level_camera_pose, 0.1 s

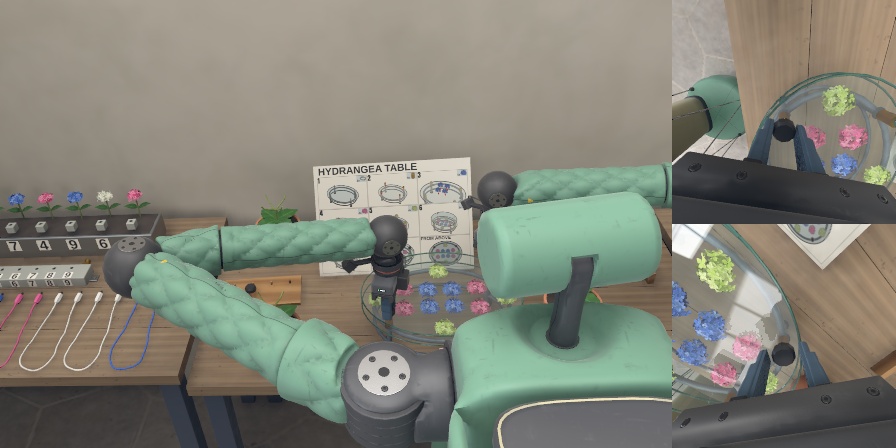R 303 1031 1209, 0 100 -1, 63 0 78, 39. L 46 1030 1065, 0 100 0, 29 0 96, 28. Camera 1168, -4 59 81, 100 7 0
R576758552500600499563500578039 L512757516500600500529500596028

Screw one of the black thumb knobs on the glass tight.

R576758552500600500591500541002 L511758516500600500569500572000
